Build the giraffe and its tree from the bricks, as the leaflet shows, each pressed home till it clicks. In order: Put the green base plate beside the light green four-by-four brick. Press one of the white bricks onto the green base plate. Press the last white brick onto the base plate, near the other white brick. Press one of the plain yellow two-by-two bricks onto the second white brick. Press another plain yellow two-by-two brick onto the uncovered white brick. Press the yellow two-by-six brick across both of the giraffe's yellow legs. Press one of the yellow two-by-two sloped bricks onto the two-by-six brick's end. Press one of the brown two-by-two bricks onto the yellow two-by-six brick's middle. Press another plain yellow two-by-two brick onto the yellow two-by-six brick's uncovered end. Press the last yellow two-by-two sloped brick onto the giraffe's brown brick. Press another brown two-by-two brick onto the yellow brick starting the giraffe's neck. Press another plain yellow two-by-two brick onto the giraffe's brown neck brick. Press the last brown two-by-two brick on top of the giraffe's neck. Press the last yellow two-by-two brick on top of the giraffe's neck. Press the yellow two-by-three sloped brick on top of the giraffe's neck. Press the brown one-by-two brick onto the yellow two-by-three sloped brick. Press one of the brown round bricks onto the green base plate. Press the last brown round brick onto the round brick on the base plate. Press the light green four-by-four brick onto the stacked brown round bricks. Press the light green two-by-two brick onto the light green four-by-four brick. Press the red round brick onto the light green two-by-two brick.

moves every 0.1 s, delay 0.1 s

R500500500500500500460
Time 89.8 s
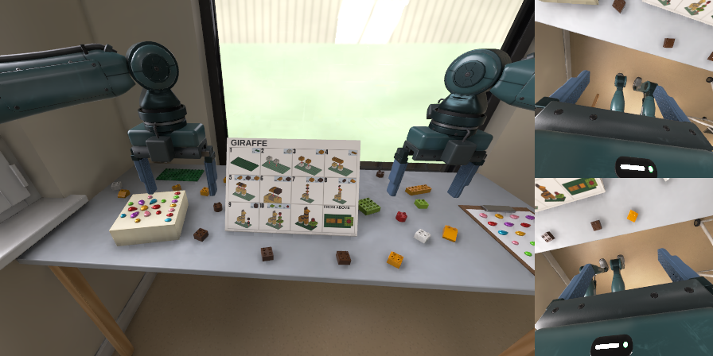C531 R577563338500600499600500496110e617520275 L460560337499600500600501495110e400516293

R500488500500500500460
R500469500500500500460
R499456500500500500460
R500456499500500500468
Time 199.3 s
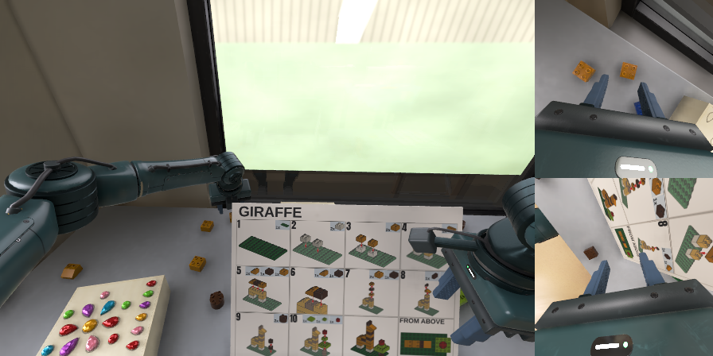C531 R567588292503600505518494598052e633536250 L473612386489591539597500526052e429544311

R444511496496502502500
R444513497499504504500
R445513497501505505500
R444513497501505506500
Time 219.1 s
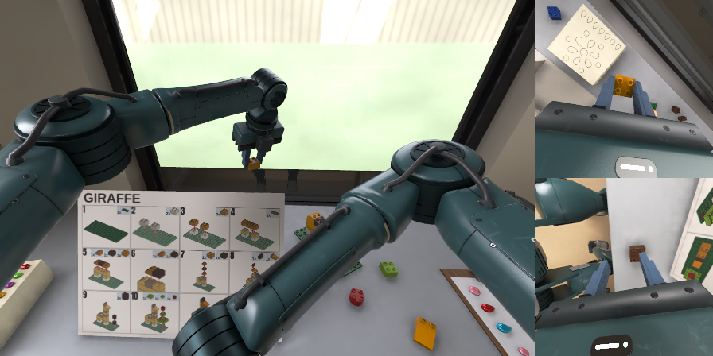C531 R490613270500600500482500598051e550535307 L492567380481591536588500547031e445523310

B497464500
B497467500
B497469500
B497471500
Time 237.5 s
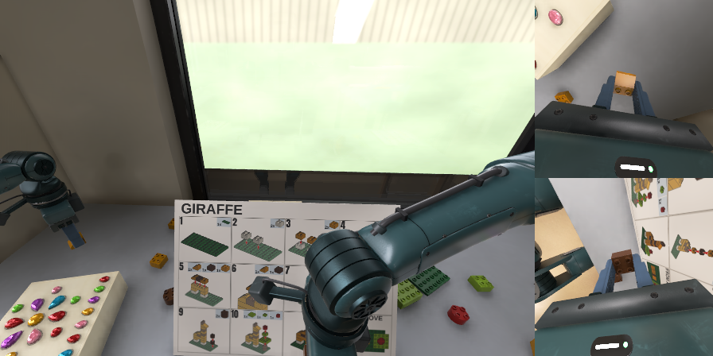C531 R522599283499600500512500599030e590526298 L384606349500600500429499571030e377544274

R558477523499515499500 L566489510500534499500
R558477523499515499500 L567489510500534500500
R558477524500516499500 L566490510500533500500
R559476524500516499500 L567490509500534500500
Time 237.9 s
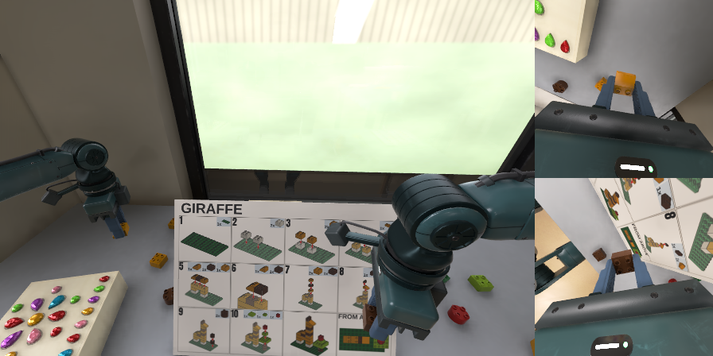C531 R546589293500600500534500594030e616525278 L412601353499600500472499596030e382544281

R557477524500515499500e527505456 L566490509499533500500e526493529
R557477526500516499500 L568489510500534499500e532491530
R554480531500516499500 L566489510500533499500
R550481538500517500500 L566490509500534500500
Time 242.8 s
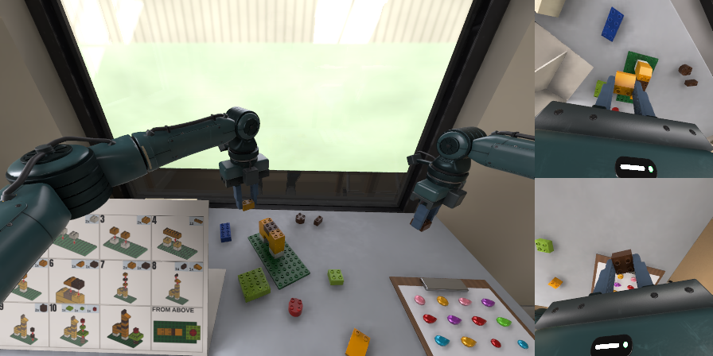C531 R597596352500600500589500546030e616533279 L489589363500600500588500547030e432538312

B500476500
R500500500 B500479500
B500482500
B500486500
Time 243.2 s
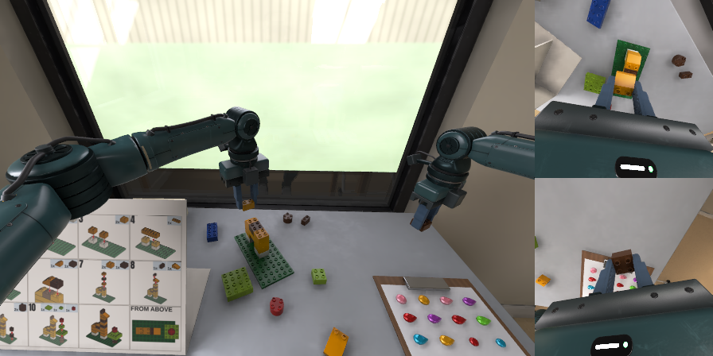C531 R597596352500600500589500546030e616533279 L489589363500600500588500547030e432538312

B500489500
B500492499
B500495499
hold
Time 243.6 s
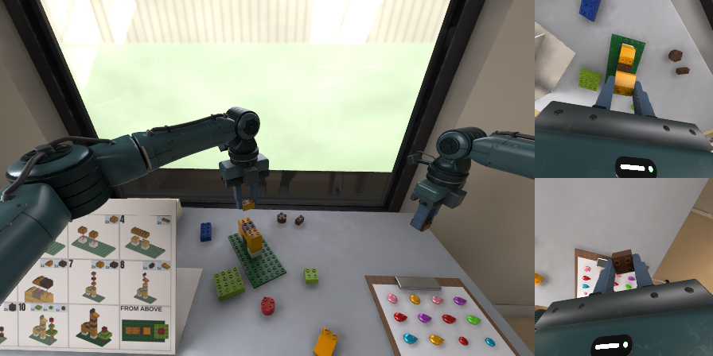C531 R597596352500600500589500546030e617533279 L489589363500600500588500547030e433538312

hold
hold
Le499495499
Le500489499
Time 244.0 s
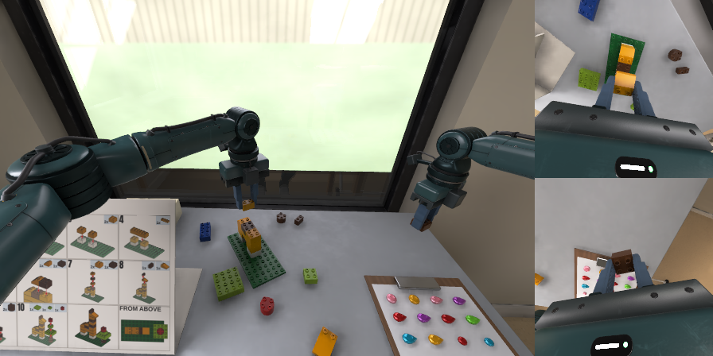C531 R597596352500600500589500546030e618533279 L489589363500600500588500547030e434538312

Le501482498
L501499500e503482498
Le503485498
hold
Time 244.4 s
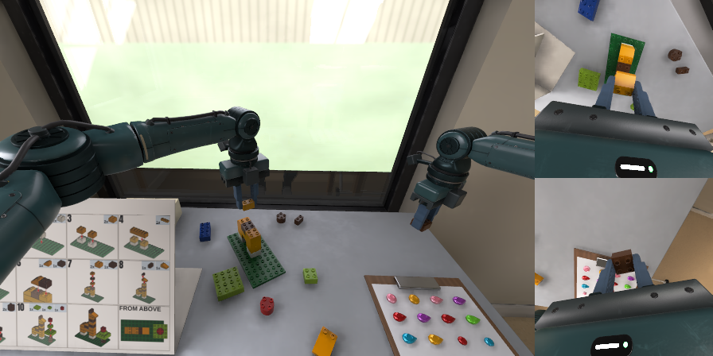C531 R597596352500600500589500546030e618533279 L489589363500600500588500547030e434532311

hold
hold
L500514500
L501526500
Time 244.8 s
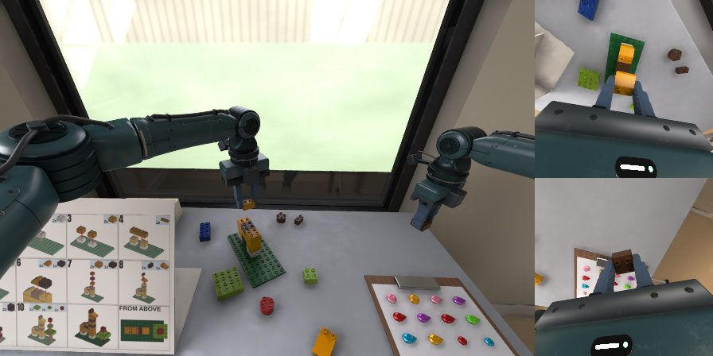C531 R597596352500600500589500546030e618533279 L489589363500600500588500547030e434530311

L500522500
L501508500
hold
hold
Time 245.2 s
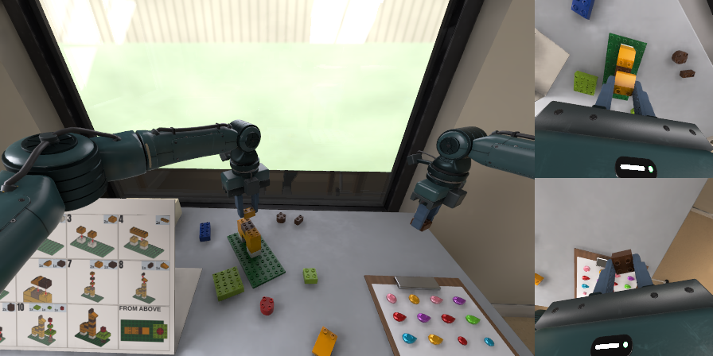C531 R597596352500600500589500546030e618533279 L489596363500600500588500547030e435534311

L500506497500501500500
L500512495
L499515496e497504500
L499513499e499503500
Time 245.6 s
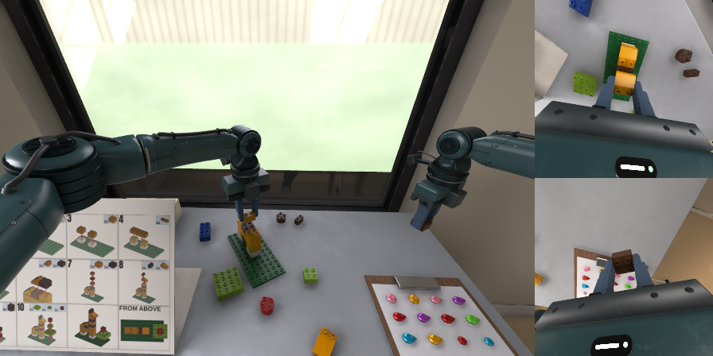C531 R597596352500600500589500546030e618533279 L489599362500600500589500546030e434535311

L500510500e500503500
L500508500
L500506500
L500506500
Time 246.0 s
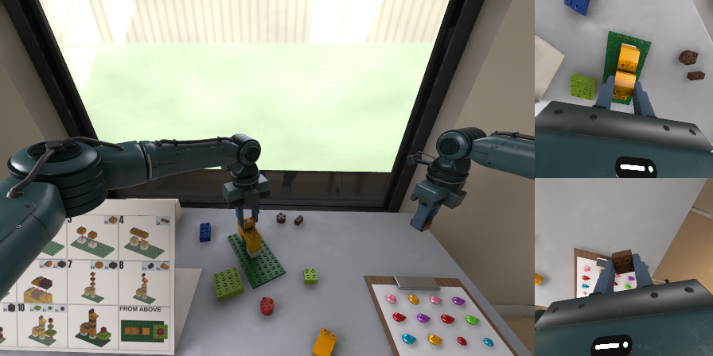C531 R597597352500600500589500546030e618533279 L489604362500600500589500546030e434537312

L500508500
L500511500
L500515500
L500516500
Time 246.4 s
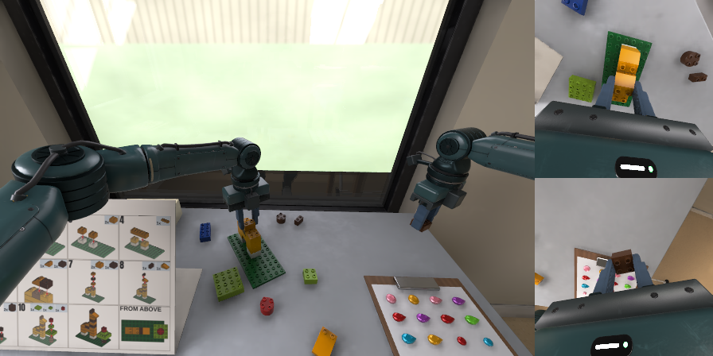C531 R597596352500600501589500546030e618533279 L489606362500600500589500546030e434538312

hold
hold
L499508500
L499502500
L500501500
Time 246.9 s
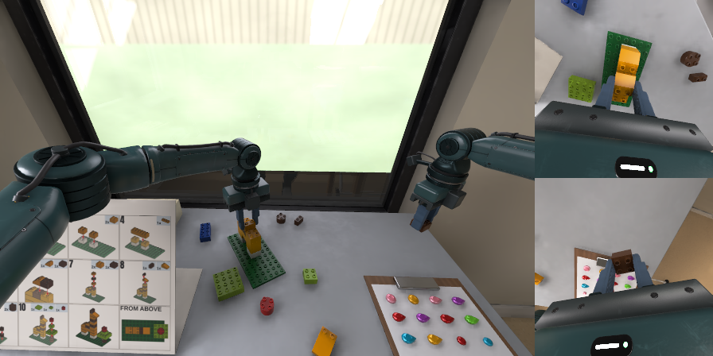C531 R597597352500600501589500546030e618533280 L489606362500600500589500546030e434539312

hold
hold
hold
L500501500500500500521
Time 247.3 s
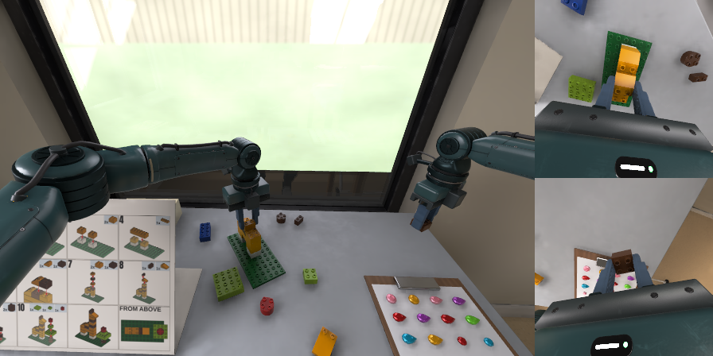C531 R597596352500600500589500546030e618533279 L489606362500600500589500546030e434539312

hold
hold
hold
hold
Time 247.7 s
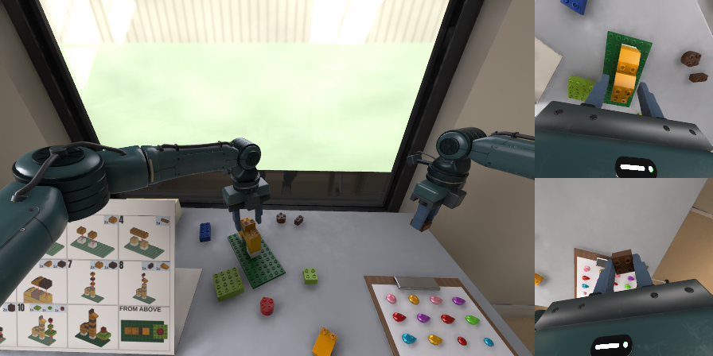C531 R597597352500600500589500546030e618533279 L489606362500600500589500546051e434539312

hold
L500497500
L500484500
L500470500
L500457500e500476497
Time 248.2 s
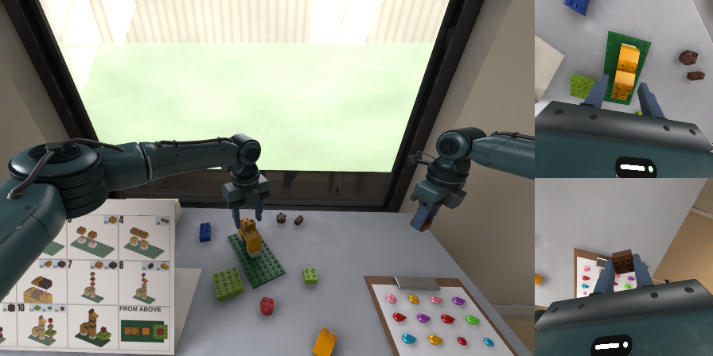C531 R597597352500600500589500546030e618533279 L489602362500600500589500546051e434538312

L500454499
L500469500
L500489500
hold
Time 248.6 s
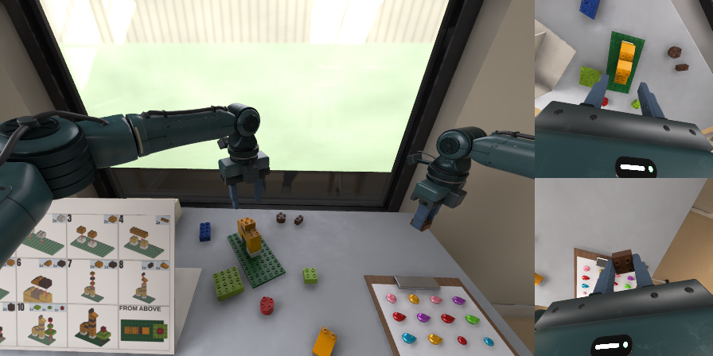C531 R597596352500600500589500546030e618533279 L489587362500600500589500546051e433529311

hold
hold
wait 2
B500503500
B500507500
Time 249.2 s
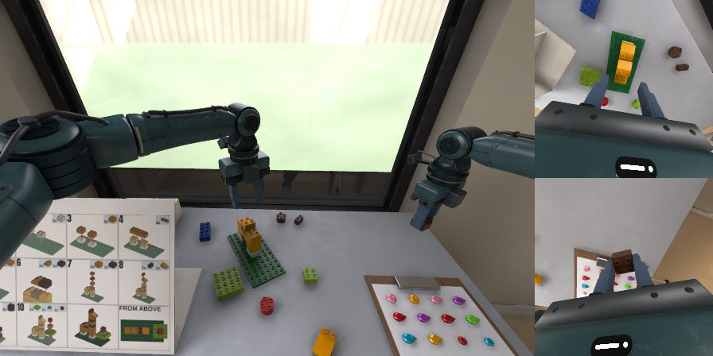C531 R597596352500600500589500546030e618533279 L489587362500600500589500546051e433529310

B500511500
B500515500
B500519500
B500522500
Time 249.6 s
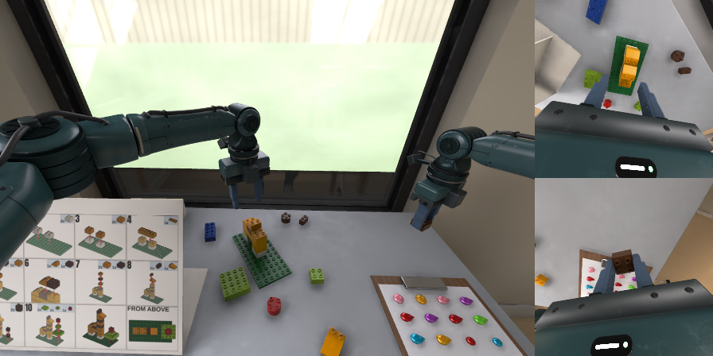C531 R597596352500600500589500546030e618533279 L489587362500600500589500546051e434529310

B500525501
B500528501
B500530500
B500533500
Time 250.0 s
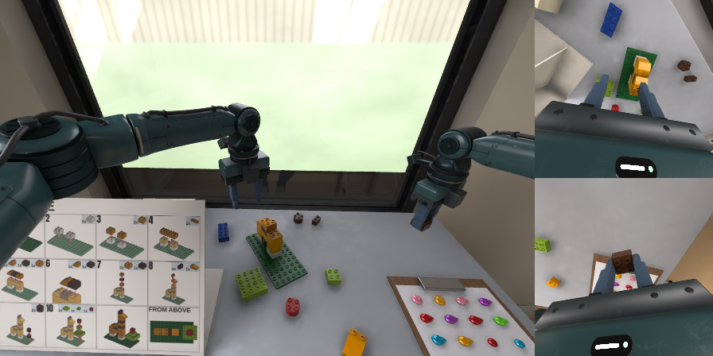C531 R597596352500600500589500546030e619533279 L489587362500600500589500546051e435529310

B500535500
B499537501
B499538501
B500539501
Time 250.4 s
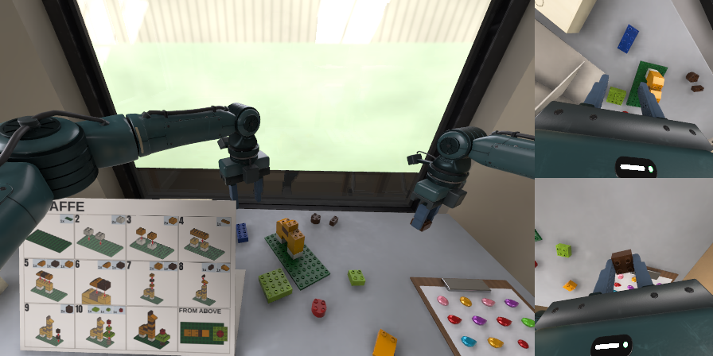C531 R597596352500600500589500546030e620533279 L489587362500600500589500546051e436529310

B500539500
B500540500
B500540500
B500540501
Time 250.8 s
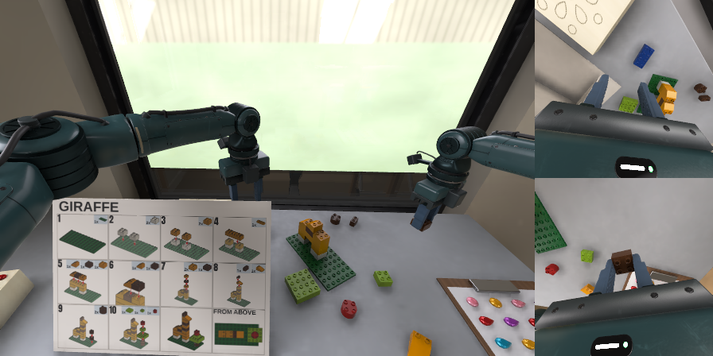C531 R597596352500600500589500546030e620533279 L489587362500600500589500546051e436529310

B500539501
B500537501
B500536500
B500535500
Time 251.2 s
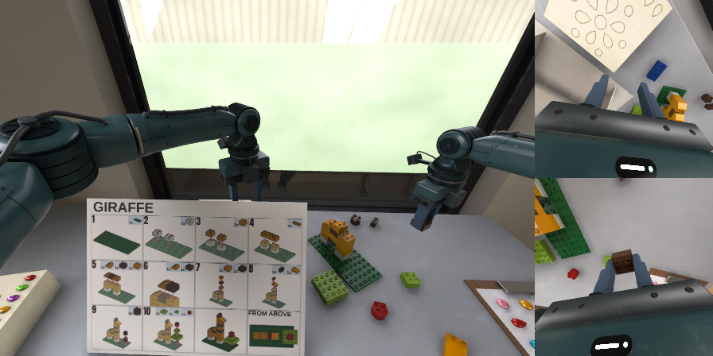C531 R597596352500600500589500546030e619533279 L489587362500600500589500546051e435529310

B500532500
B500529501
B500527500
B500524500
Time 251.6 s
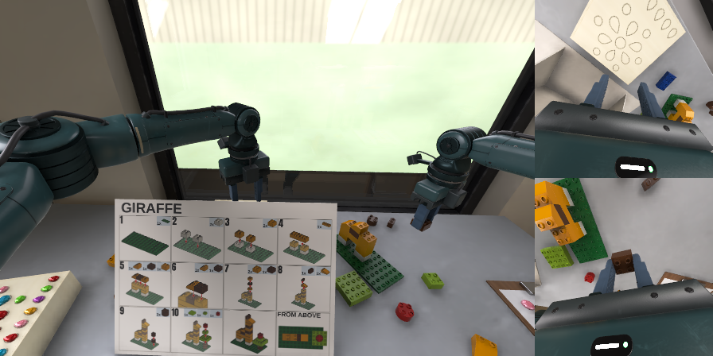C531 R597596352500600500589500546030e619533279 L489587362500600500589500546051e435529310

B500520500
B499517501
B499514500
B500510500
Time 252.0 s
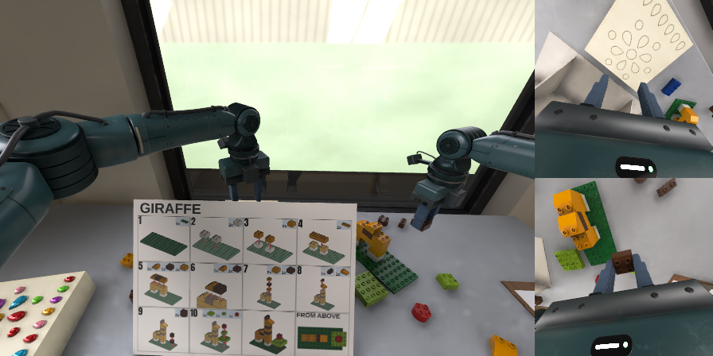C531 R597596352500600500589500546030e618533279 L489587362500600500589500546051e433529310

B501506500
hold
hold
hold
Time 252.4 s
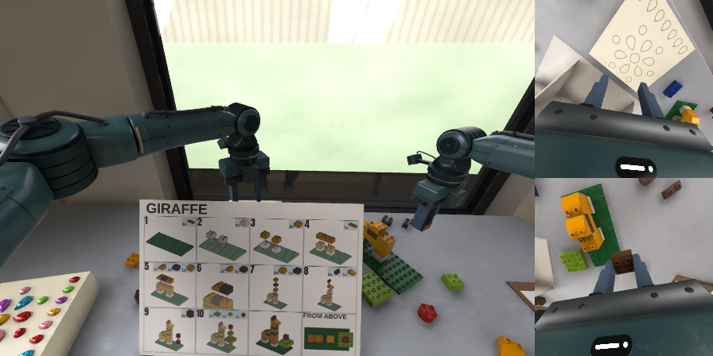C531 R597596352500600500589500546030e618533279 L489587362500600500589500546051e434529310

hold
hold
R481496500
R463494500
R456497501
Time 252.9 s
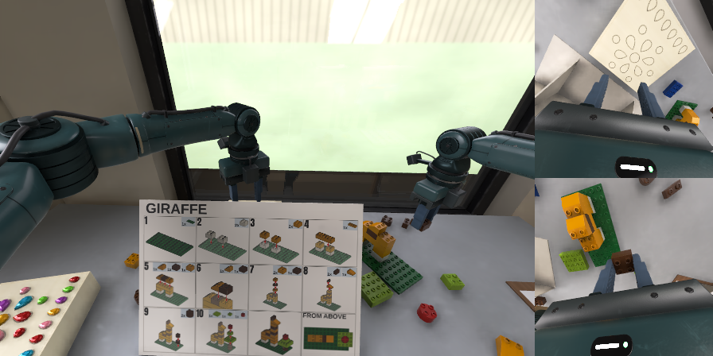C531 R595596351500600500589500545030e617533280 L489587362500600500589500546051e433529310

R463504500
R478505500
R492502500
hold
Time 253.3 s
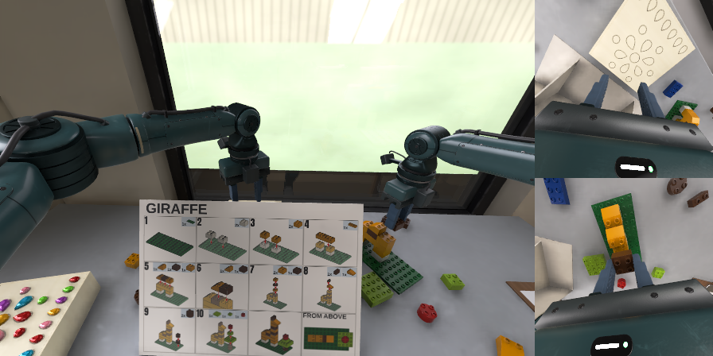C531 R580596351501600500589499546030e613532284 L489587362500600500589500546051e434529310

hold
R499506498500499500500e500499500
R498512497500498500500e500500500
R498515498
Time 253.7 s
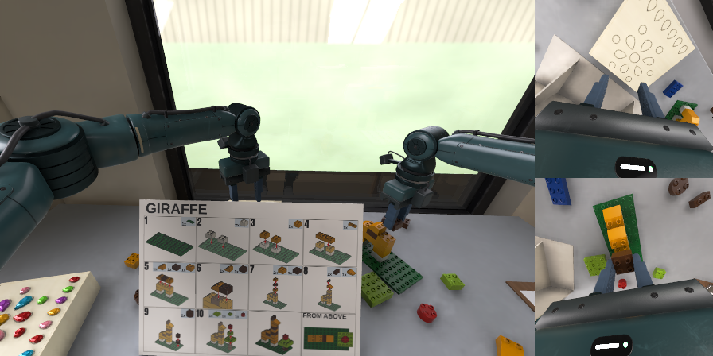C531 R579597351500600500589500546030e613532284 L489587362500600500589500546051e434529310

R499515500
R500513501
R500510501
R500508501
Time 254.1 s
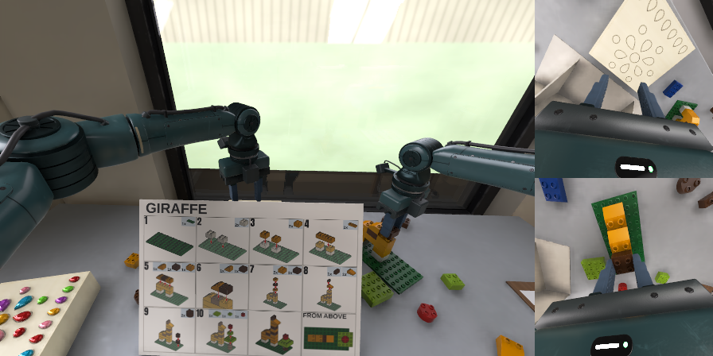C531 R579603351500600500588500547030e613534285 L489587362500600500589500546051e433529310

R500507500
R500508500
R500511500
R500515500
